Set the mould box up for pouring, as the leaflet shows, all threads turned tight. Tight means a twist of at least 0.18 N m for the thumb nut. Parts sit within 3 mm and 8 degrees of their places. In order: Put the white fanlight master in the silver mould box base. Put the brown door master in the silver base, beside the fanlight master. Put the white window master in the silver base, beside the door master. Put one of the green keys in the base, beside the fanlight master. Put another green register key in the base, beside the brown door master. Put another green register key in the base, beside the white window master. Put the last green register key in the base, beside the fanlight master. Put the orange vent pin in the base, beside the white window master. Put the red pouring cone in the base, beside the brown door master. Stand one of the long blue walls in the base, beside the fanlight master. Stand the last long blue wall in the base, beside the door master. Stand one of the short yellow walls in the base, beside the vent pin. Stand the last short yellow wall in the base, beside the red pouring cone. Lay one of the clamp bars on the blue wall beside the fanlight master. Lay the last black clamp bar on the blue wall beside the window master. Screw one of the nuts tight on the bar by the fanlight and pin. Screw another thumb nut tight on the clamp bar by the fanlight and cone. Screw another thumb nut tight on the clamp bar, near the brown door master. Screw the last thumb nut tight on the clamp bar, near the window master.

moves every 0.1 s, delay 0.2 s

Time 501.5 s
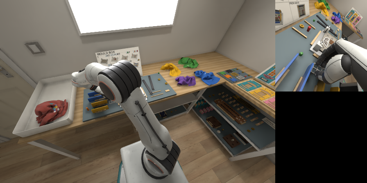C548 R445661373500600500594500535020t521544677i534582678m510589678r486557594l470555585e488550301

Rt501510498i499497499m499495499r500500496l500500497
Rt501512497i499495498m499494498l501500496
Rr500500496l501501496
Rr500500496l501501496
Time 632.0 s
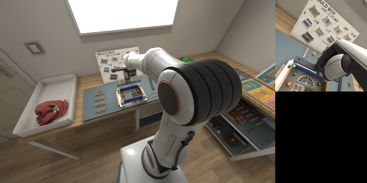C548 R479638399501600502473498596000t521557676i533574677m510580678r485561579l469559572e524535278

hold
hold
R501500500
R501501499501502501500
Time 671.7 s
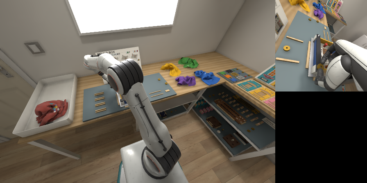C548 R459650391501600501597499476008t524546654i525585656m509564589r486561580l469560572e489559317

R500501500499556502500
R500501500499551502500t501507498i501493497
R500501501499548502500t501503499i501497499
R500501501499545502500t500499500i500500501
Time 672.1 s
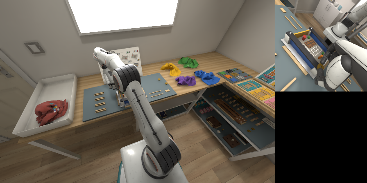C548 R459650391502600501548500412008t524546654i525585656m509564589r486561579l469560572e491571330

R501501501499540503500i500501500
R501500500500514503500t500498500i499502500
R501500499500481503500t500498500i499502500
R500500498500462502500t500497500i499503500
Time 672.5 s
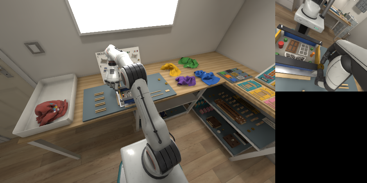C548 R458651391502600500501500400010t524544654i525587657m509564589r486561579l469560572e497570333

R500500498500454501500t500496500i500504499
R501499498499450500500t500498500m500499504r500499502l500499502
R501499498499447500500i500502500m500499508r500495505l501496504
R502499498500443499500m500499508r500497508l500498506
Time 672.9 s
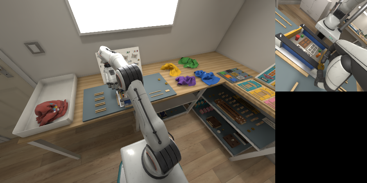C548 R459651391500600500568500426016t524540654i525591656m509564591r486560581l469559573e490569329

R502499498500442499500m499500509r500499505l502497506
R502498499500443499500m499499508r500500504l501499508
R502498499500444500500m500499507r500500503
R502499499500446500500m500500503r500500503
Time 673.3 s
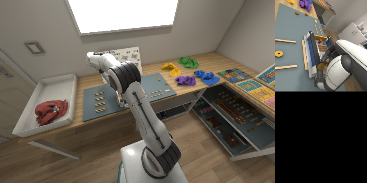C548 R460651391500600500600500502015t524540654i525592656m509562602r486557588l470555582e490557314

R501499499500447500500m500500502r500500503
R501499500500448500500r500500503
R502498500500449500500r500500503
R502499499500450501500
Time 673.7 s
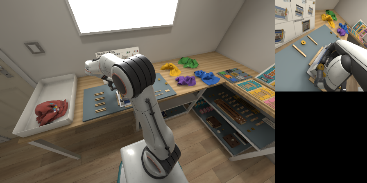C548 R459651392501600499569500572015t524540654i525592656m509562605r486557592l470555584e501544298

R501499499500451501500
R501499499501460501500
R501498499501470502500
R501499500500476502500
